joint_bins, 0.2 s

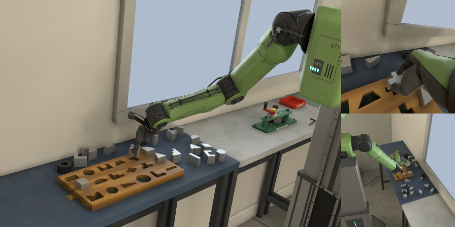R joints -6 39 82 -87 132, 335 -553 67, 23 -17 -96, -58 -81 1, 10, tips 16 29 124, 16 64 126, 6 45 63, -10 44 56. Torso joints 903. Camera 1082 672 786, -54 -75 -37, -83 54 12

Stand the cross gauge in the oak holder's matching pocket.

130 126 121 134 127 0 128 128 128 128 128 128 128 128 128 128 128 128 128
